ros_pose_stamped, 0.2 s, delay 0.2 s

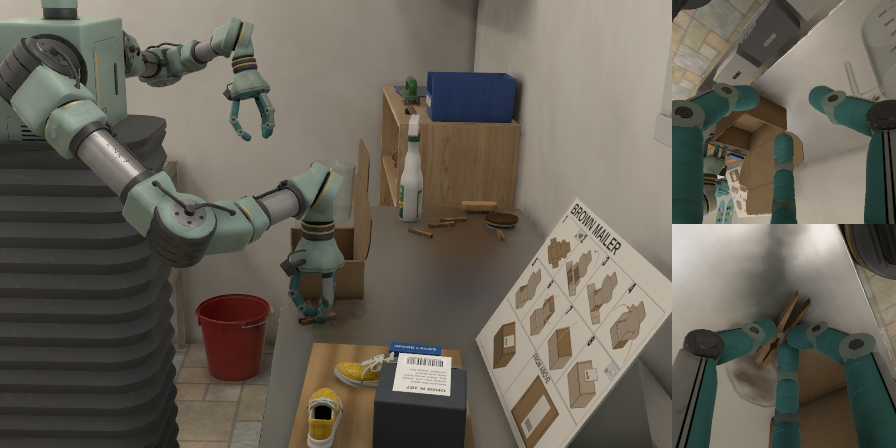R 512 -176 895, 0 0 -100, -44 90 -1, 8, tips 0 -16 147, 8 7 144, -6 7 145. L 361 369 1125, 24 -25 -94, 30 94 -17, 46, tips 0 31 147, 27 -15 146, -27 -16 147. Base. Camera 532 -1518 1487, 1 95 -30, 100 0 2
right_pose: {position: {x: 0.5122, y: -0.1760, z: 0.8950}, orientation: {x: -0.226, y: 0.974, z: -0.003, w: 0.000}}
right_gripper: {position: 0.0080}
right_thumb: {thumb_x: 0.0000, thumb_y: -0.0159, thumb_z: 0.1469}
right_index: {index_x: 0.0078, index_y: 0.0073, index_z: 0.1436}
right_middle: {middle_x: -0.0058, middle_y: 0.0075, middle_z: 0.1447}
left_pose: {position: {x: 0.3607, y: 0.3695, z: 1.1253}, orientation: {x: 0.141, y: 0.974, z: -0.107, w: 0.139}}
left_gripper: {position: 0.0458}
left_thumb: {thumb_x: 0.0000, thumb_y: 0.0308, thumb_z: 0.1468}
left_index: {index_x: 0.0269, index_y: -0.0152, index_z: 0.1463}
left_middle: {middle_x: -0.0267, middle_y: -0.0156, middle_z: 0.1467}
base: {forward: 0.0000, left: 0.0000, turn_left: 0.000}

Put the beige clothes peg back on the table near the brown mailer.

right_pose: {position: {x: 0.5124, y: -0.1760, z: 0.8947}, orientation: {x: -0.226, y: 0.974, z: -0.003, w: 0.000}}
right_gripper: {position: 0.0310}
right_thumb: {thumb_x: 0.0000, thumb_y: -0.0236, thumb_z: 0.1465}
right_index: {index_x: 0.0218, index_y: 0.0120, index_z: 0.1467}
right_middle: {middle_x: -0.0222, middle_y: 0.0118, middle_z: 0.1463}
left_pose: {position: {x: 0.3609, y: 0.3695, z: 1.1251}, orientation: {x: 0.141, y: 0.974, z: -0.107, w: 0.138}}
left_gripper: {position: 0.0454}
left_thumb: {thumb_x: 0.0000, thumb_y: 0.0309, thumb_z: 0.1467}
left_index: {index_x: 0.0271, index_y: -0.0151, index_z: 0.1462}
left_middle: {middle_x: -0.0264, middle_y: -0.0155, middle_z: 0.1467}
base: {forward: -0.0001, left: 0.0000, turn_left: 0.000}
